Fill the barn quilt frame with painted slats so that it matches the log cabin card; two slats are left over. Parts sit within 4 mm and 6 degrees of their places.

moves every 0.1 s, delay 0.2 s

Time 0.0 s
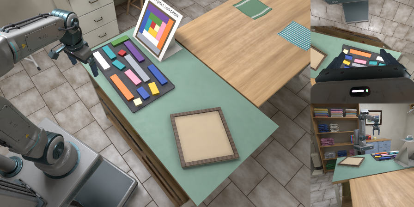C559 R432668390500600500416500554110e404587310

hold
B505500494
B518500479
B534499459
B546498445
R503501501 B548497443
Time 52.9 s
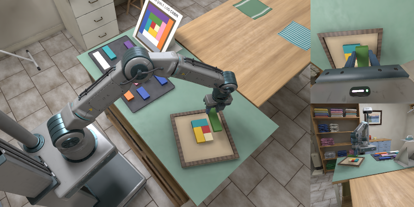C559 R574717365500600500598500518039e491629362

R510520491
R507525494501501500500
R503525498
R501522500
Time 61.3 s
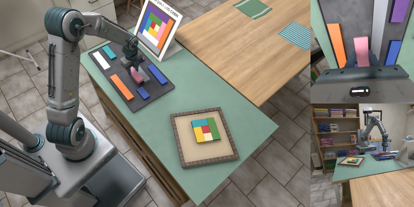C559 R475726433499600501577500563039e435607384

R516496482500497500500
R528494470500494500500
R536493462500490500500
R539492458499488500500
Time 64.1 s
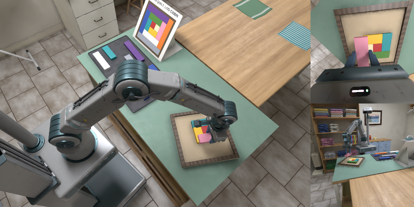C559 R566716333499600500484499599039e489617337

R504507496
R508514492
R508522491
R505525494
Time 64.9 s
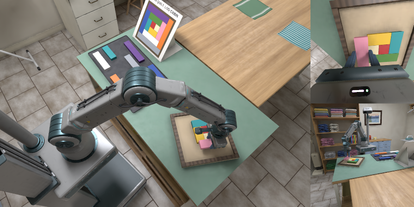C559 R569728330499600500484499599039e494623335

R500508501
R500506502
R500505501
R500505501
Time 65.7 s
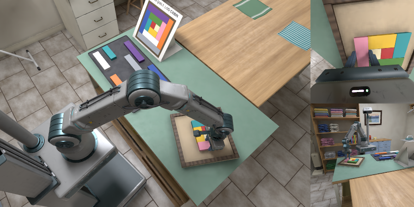C559 R569735331499600500484500599050e497627336

hold
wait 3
R499487501
R495475504500499500500
R482474516500496499500
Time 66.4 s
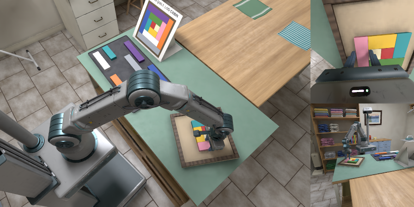C559 R569735331499600500484500599042e497627336

R468483530500492500506
R460491540500487500500
R457495540499484500500
R456497539499482500500
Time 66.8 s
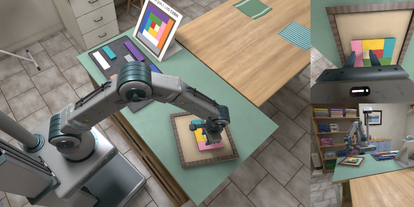C559 R560726339500600500476500597042e487615340

R457498540500482501500
R458498539500482501500
R458497539500482501500
R457497540500482500500
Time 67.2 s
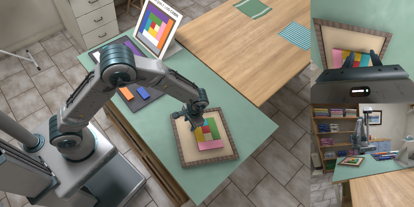C559 R542724356500600500452500588048e476607345

R456498540500482500500
R457498540500482500500
R458498540500482501500
R457498540501482501500
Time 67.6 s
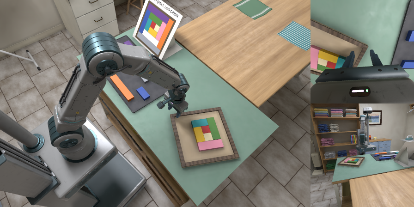C559 R524724372500600500431501572048e466602350

R457499539501482501500
R457499539500482500500
R457500540500481500500
R457500541500481500500
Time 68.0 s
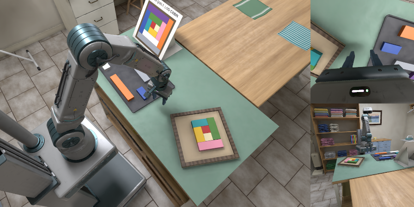C559 R506723389500600500414500552048e458599354

R457501540500482501500
R457501540500482501500
R457501539500482500500
R456501539500482500500
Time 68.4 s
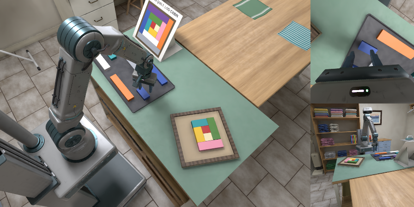C559 R491723404500600500405500530048e454599359

R456502540501482500500
R457503540501482501500
R457503540500482501500
R457503539500482500500
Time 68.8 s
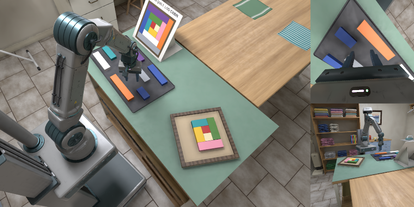C559 R470724422500600500400500501048e449601368

R457503539500482500500
R457503539500482500500
R458503539500482500500
R457504540501481500500
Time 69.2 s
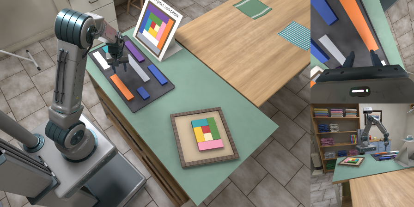C559 R453725439500600499403500475048e445606379

R457504539501482501500
R457504539500484501500
R460505537500487500500
R468509529501491500500
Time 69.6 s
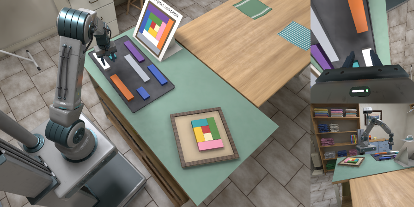C559 R435727455499600499413499450048e440613390

R479512519501496500500
R491509509
R497504503
hold
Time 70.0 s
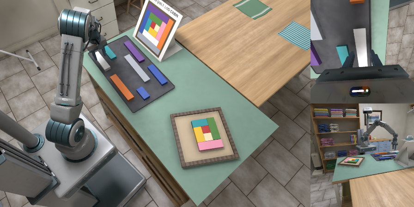C559 R423731466500600499419499441048e436620398

hold
hold
hold
R502507501
R503515503
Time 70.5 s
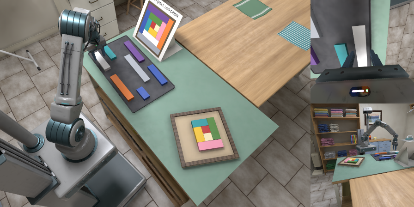C559 R423731467500600500419499441048e436620398

R502518503
R500515501
R499509499
R500505500500500499500
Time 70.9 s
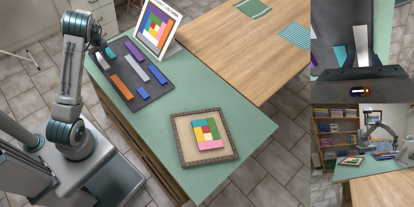C559 R424737468500600499419499441048e436623401

hold
hold
hold
R500500499500500500487
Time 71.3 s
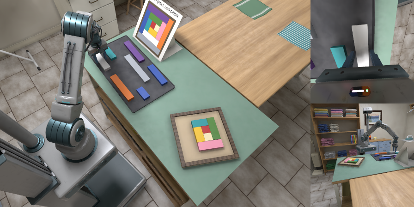C559 R423739468500600499419500441048e436624401

R501500499
hold
hold
R500500500500500500495
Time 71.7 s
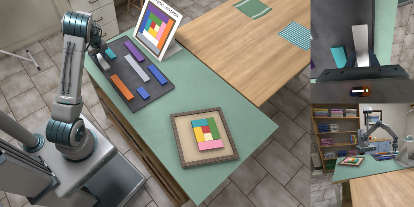C559 R424739467501600499419500441039e436624401

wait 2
R500492500
R500484500
R501477499
R502475497
R507479493
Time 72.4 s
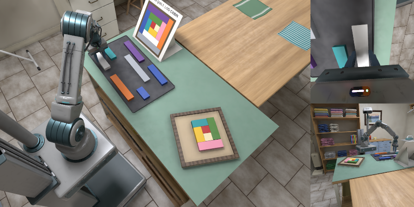C559 R424734467501600500419500441039e436621399

R511486489
R509493491
hold
hold
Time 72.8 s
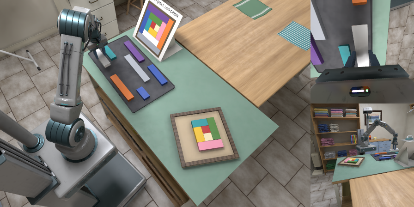C559 R427727464501600500419500441039e438616394

hold
R500500500
R500500500
R506499494
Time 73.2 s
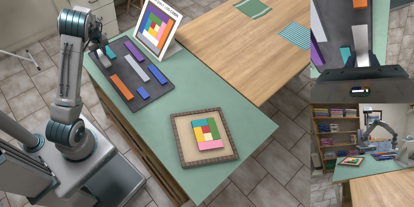C559 R427727464501600499419500441039e437616394

R517497483
R528494472500502501500
R536493465500503501500
R539494462500504500500
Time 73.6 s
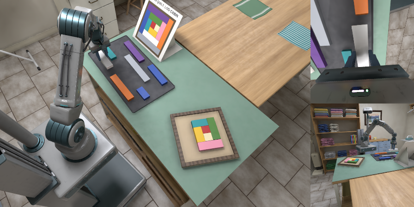C559 R433726458500600500419500442039e440613390

R540494461500505500500
R540494460500505500500
R540494460499505500500
R540494460499505500500
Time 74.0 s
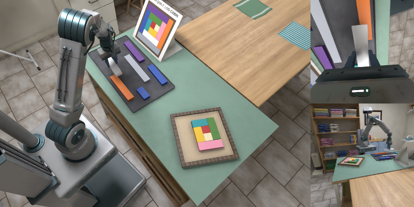C559 R449723442500600500415500447039e446605377

R540494461500505500500
R540495460500505499500
R540495460499505499500
R540495461499505500500
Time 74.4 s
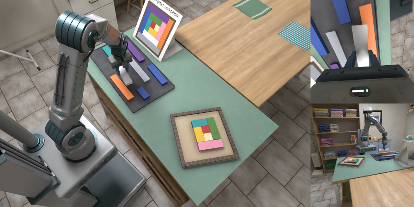C559 R466721425500600500411500454039e450600365

R540496460500505500500
R541496459500505500500
R541496459500505500500
R541496460500505500500
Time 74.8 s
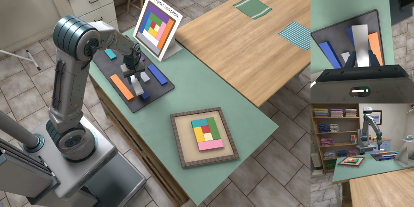C559 R482719408500600500408500460039e453597355

R540497460500505500500
R540497460499505500500
R540497460499505499500
R540498460500505499500
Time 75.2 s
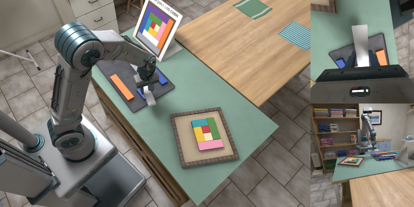C559 R499718391499600500406499467039e457597347

R540498460500505500500
R540498460500505500500
R540498460500505500500
R540498460500505500500
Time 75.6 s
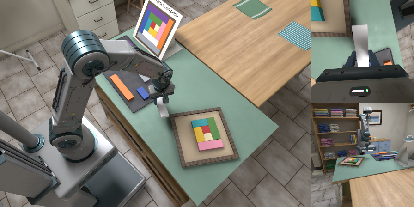C559 R516717375499600500404499474039e462598341

R540499460499505500500
R540499460499505499500
R539499460500504499500
R535499464500503499500
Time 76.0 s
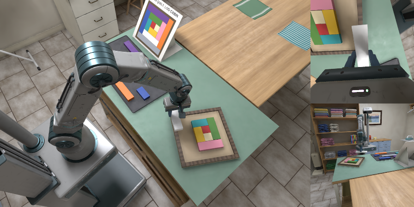C559 R532717358499600499402499481039e470601335

R528499472
R518500483
R507500492
R501500499
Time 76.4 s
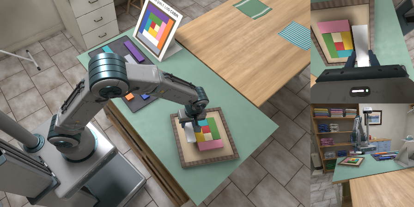C559 R544716346500600500401500483039e476605330

hold
R500499501
R503503497
R509509492
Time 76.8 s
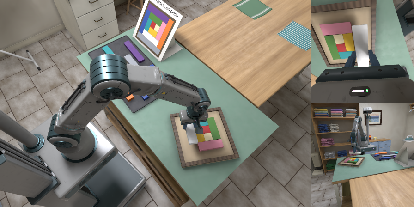C559 R545716346500600499401500483039e476605330

R511517491
R509524493
R504526496
R502523499
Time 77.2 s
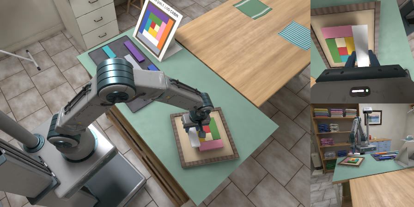C559 R548723343500600500401500483039e481609329

R500519500
R500514500
R500510500
R502506500
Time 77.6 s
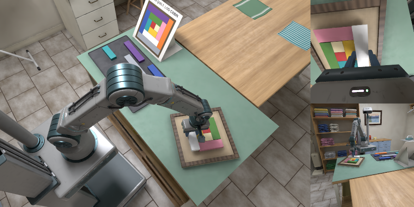C559 R549731342500600500401500483039e486613330

R502505501
R502505501
R500505500
R500503500
